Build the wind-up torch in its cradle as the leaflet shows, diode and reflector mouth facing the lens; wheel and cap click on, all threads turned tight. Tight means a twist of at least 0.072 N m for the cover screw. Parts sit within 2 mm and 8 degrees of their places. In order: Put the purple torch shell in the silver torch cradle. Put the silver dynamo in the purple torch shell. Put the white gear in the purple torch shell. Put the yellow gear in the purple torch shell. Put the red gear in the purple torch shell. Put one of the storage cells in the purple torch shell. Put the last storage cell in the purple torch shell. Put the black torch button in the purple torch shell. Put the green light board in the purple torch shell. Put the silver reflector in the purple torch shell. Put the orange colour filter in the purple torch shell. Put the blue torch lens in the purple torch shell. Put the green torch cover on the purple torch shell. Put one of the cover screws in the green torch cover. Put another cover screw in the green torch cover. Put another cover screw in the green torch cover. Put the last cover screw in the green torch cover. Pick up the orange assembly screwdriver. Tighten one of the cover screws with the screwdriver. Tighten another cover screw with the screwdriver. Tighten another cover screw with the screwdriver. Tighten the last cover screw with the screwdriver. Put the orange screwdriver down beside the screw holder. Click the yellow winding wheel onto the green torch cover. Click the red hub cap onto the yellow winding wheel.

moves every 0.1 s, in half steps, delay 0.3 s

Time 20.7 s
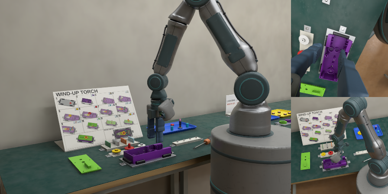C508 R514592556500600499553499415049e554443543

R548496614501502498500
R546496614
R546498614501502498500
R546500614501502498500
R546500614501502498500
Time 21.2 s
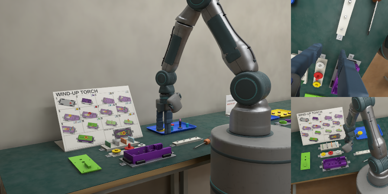C508 R525591585501600498552498415049e561443558

R548500612
R546500612501502498500
R546502614
R546504614500502498500
R546506612
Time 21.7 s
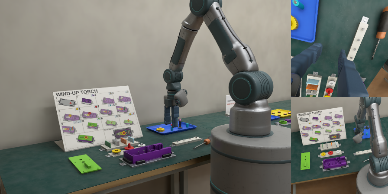C508 R536591613502600497551496414049e567447573

R546508612
R543510611502502500500
R541516601
R533520585500502498500
R521516553
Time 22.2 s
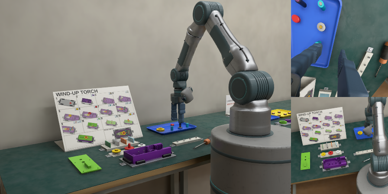C508 R548593642502600495550495414049e573456589

R507506521
hold
hold
R500498498
hold
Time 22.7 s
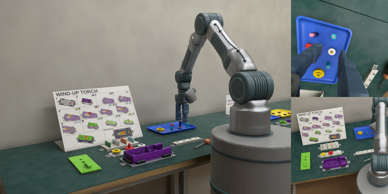C508 R555597660503600494549493413049e576465600

hold
R497498497
hold
hold
hold
R496516499502500501490
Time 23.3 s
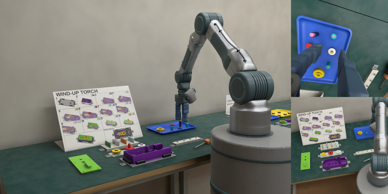C508 R554597660503600495549494413049e576465600

R492532500
R490542500
R493534504
R495528503
R496520501
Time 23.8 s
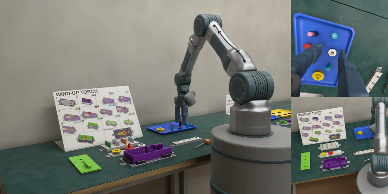C508 R553602660502600495549495413043e575467601

R498512499
hold
hold
hold
R500496498500498500484
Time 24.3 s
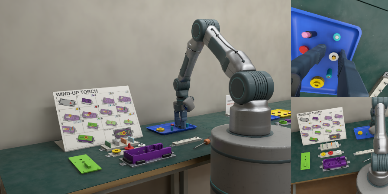C508 R552608661502600496549495413039e573472604

hold
R500498498500500500500
hold
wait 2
R500488498500500500495
R500472498
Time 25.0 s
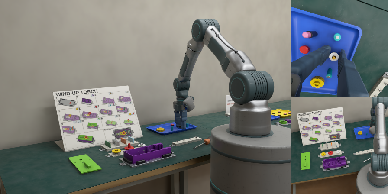C508 R552608661502600495549495413026e573472604

R494452483
R481440457
R467440432
R456450414500498500500
R452464405
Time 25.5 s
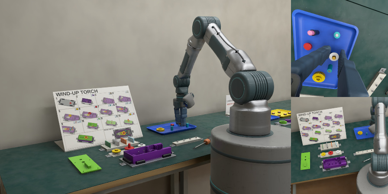C508 R551602660502600495549495413026e574469602

R451474401
R451478399498498500500
R450482397
R450484397
R451486399499498502500
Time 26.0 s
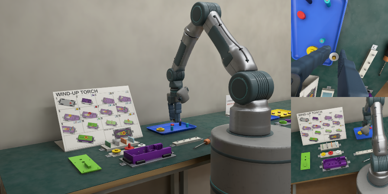C508 R540592637502600496550496414026e570456587

R449488399
R449490399
R449492399
R451492399498498500500
R450494397
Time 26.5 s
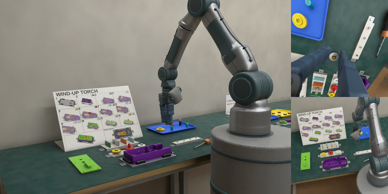C508 R528588612502600496551496414026e564448572

R450496397
R451498399
R451498399498498500500
R449500399
R449502399
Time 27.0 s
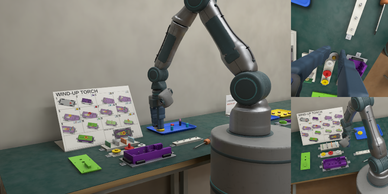C508 R515587586503600497552496415026e558445559

R451506399
R451506399497498503500
R451510399
R451516401498498500500
R455524408
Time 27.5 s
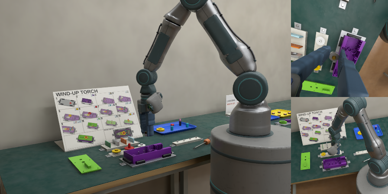C508 R503588560503600497553496415026e551445546

R461534425
R473530449
R488518476
hold
R502498501
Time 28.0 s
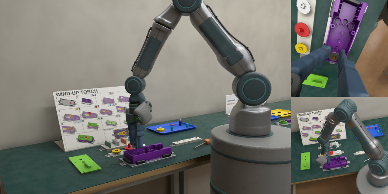C508 R492595538504600497554495416026e541449535

hold
hold
hold
R502496501
hold
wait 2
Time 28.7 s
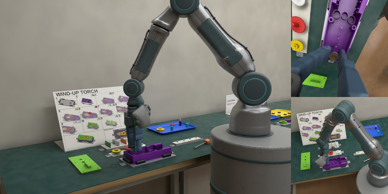C508 R491596536503600496554495416026e539451534

hold
R502498501
R502500501500500498500
R502504501
R502506500
R502508500
R504508499
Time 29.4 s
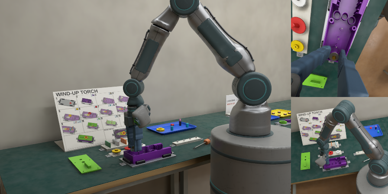C508 R491596537504600496554494416026e539451534

R502508500
R502508500
R502508500
R504508499
R504506499
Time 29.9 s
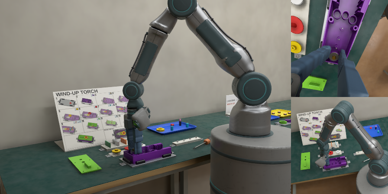C508 R491599537504600496554494416026e537453534

R502506500
R502508501
R502508501
R502508500
R502508500
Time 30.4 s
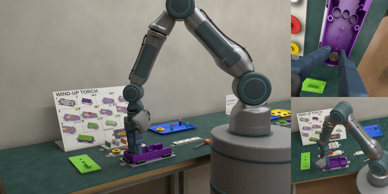C508 R491602537504600496554494416026e535454535

R502508500
R502506500
hold
hold
R502502500500500500510
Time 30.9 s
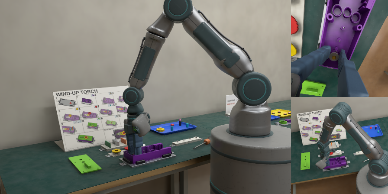C508 R491604537504600496554494416026e533456535

R504500499500500500503
hold
R502496501
R500480502
R500462502
R500452502
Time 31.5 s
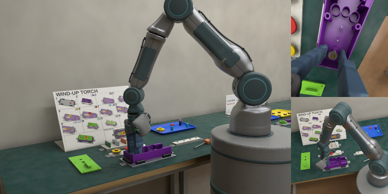C508 R491604536504600496554494416033e533456535

R502456501
R502470500
hold
hold
hold
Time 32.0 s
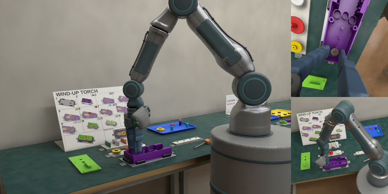C508 R491597537504600496554494416029e538451534

R507482529500496500526
R511470563498494499500
R513470596498492499500
R514486610498492499500
R516498616498490499500
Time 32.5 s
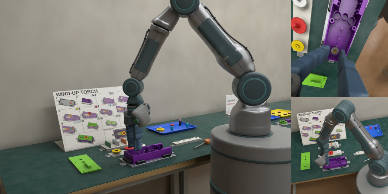C508 R491595538504600496555494416029e540450535

R515508614498490499500
R515520597498492499500
R512530575500494498500
R508522541
R504508516502498500500
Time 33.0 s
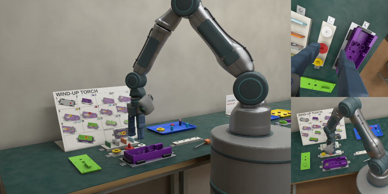C508 R494592565506600492561490421055e543451550

hold
hold
R504516499500500500490
R506532499
R506540499
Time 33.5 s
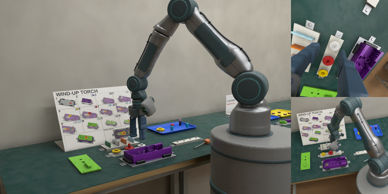C508 R495596575507599492563489423055e541455556

R506534499500500502500
R504528501
R502520501
R500510502
R502502500
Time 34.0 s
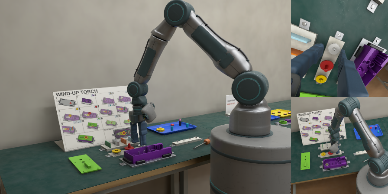C508 R495603575507599492563489423045e537459558

hold
hold
hold
R502498500500500500483
hold
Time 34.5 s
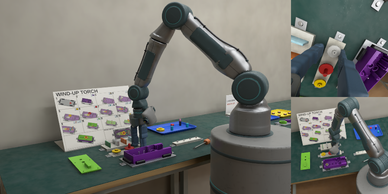C508 R496607576506599492563490423045e536461559

hold
hold
hold
hold
R502488500
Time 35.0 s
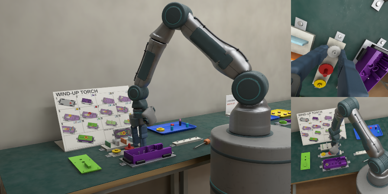C508 R496607576506599492563489423031e535461560

R502474500
R502460500
R502446500
R501428485505488503507
R499410463510470508500
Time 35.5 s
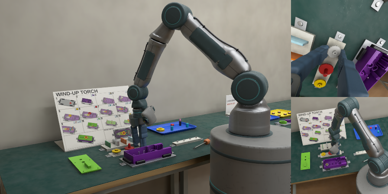C508 R496606575507599490563488424031e536461560

R506496499500502502490
hold
R506546523499512496500
R497506505504500501507
R500508502
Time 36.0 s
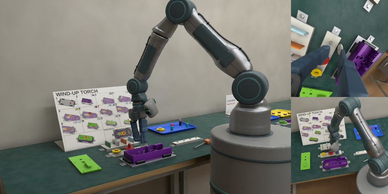C508 R498602572510598485565482426026e539456557

hold
R504494499499506496525
R505486497493528481500
R506480492488550466500
R507478488488560458500
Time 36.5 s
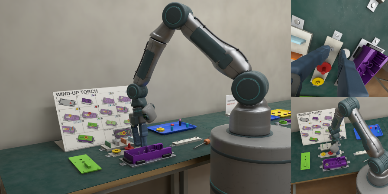C508 R497605574510599486564483425033e536461560

R509478486491558453500
R508480482494556450500
R507482480498554449500
R507484478501550446500
R509486477503548446500
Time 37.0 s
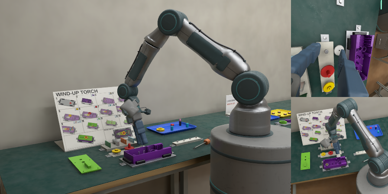C508 R498600572532590470517463409054e531467564

R506488476505546443500
R506492476507544443500
R507498478510538440500
R506502484510532446500
R504500491506518466500
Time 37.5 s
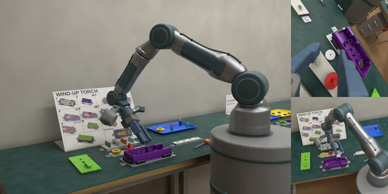C508 R499597566554570453460472413054e523480567

R503498497
hold
hold
hold
R502514501499502502489
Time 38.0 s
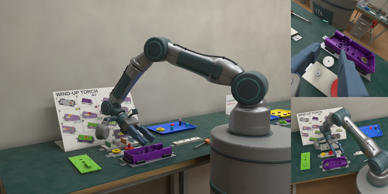C508 R499597564564554446439493421054e517493570

R503528503499504502500
R503530505499504502500
R503522505500504502500
R505518503
R505514503
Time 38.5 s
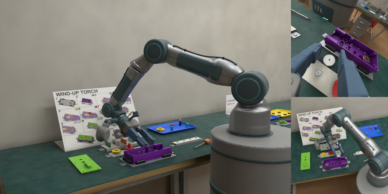C508 R499601564563554444438492422043e516495571

R505508503
hold
hold
R504500499499498502487
hold
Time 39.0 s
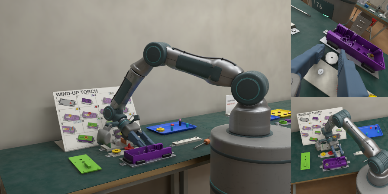C508 R500605565562554444437492423042e516499572

R502500500500500500500
R502500500500500500500
hold
R502498500499500502494
hold
R502494500
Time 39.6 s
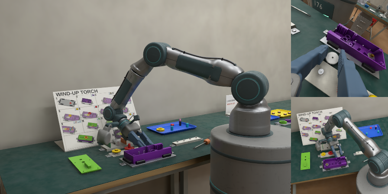C508 R500605565562554444437492423033e516499572

R502484500
R504466499
R504450501497500503500
R511444510480500521500
R519446518463498542500
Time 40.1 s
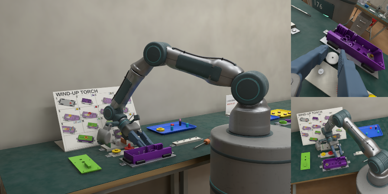C508 R500604565562555443437491423033e516498572

R528456530454498556500
R534468537457500560500
R538480544464500562500
R540484546468500563500
R538488546475498566500
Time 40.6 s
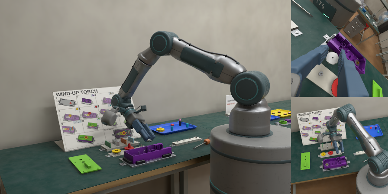C508 R503592568549555432444460427033e525486577

R538490546482500568500
R538494548488500569500
R540496548492500570500
R540500548499500570500
R539502550506502568500
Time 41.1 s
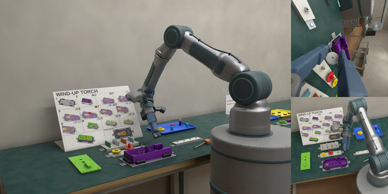C508 R511589580516554417480420444033e542479591

R539506552512502567500
R539508550518502566500
R537512551522502567500
R537516551528502563500
R537524551535502559500
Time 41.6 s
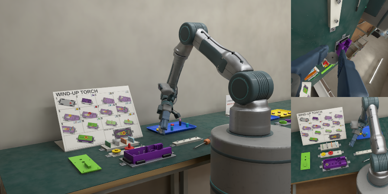C508 R521589593481553417530423444033e560476601

R537530549540502556500
R528540540545502551500
R520548530545504543500
R510534516531502525500
hold
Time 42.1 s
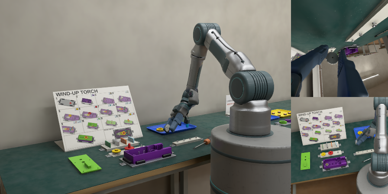C508 R531595607449553432561466428033e577476609

hold
hold
hold
R501498498500500502500
R499498496
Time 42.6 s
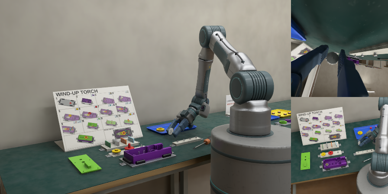C508 R533602611437554444564495423033e583479612

hold
hold
hold
R500504498
R500512498
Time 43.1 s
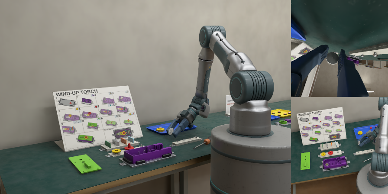C508 R533602611437554444564496423033e583479612

R500514498
R500510498
hold
hold
hold
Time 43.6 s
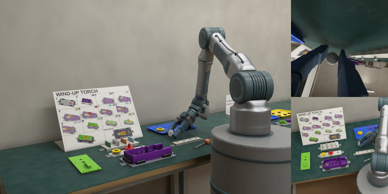C508 R533604611437554444564496423033e582481613

R500498498500502500516
hold
hold
hold
hold
hold
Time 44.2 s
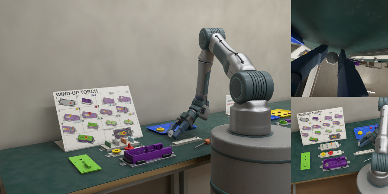C508 R533605611436554445563496423041e582481613

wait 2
R501498496
R504498493
R504496491
R502494493
R499486496
R500474498
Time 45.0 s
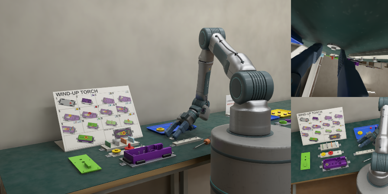C508 R534605611436554445563496423049e583481613

R500466498
R501464498
R500472498
hold
hold
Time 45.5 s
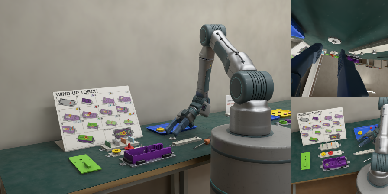C508 R534600610436554445563496423049e583478611

hold
R503498497503492485505
R503498497503484470500
R501498498506482464500
R503500497508484463500
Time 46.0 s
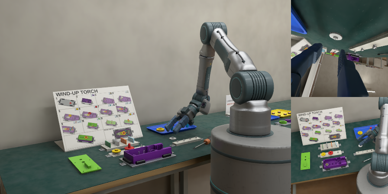C508 R534597610437554445564495423049e583475609

R506498499512484464500
R504498499514484466500
R504498499519486467500
R504498499521486466500
R504498501524488470500
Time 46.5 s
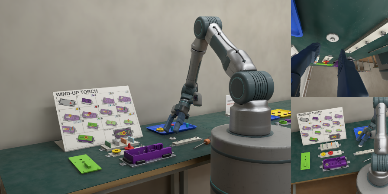C508 R535598610466573442570479432054e575469603

R502498501526488473500
R503496503529488476500
R503496503532488478500
R501498504535490481500
R499496504538490487500
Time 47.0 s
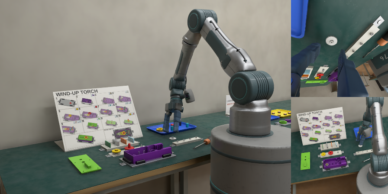C508 R536598611493589456571473435054e567462593

R499498504539488493500
R501500506536490495500
R501500504522494499500
hold
R500498500502498500500
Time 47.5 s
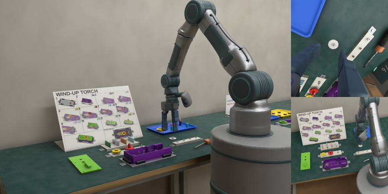C508 R536598612507599486575485435054e562455581

hold
R501498498
hold
hold
hold
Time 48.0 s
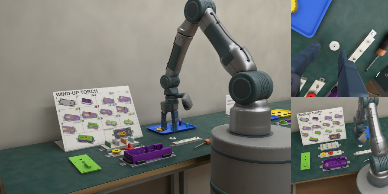C508 R536598613508599493576489436054e562453578

R502498500
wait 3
R501516498500500500490
R503532497
R501540498500502500500
R501536498
R500528498
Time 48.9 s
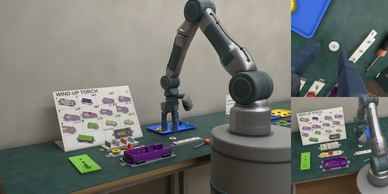C508 R536600613508599493576489436051e561453579

R500522500
R500510500
hold
hold
R500500498500500500483
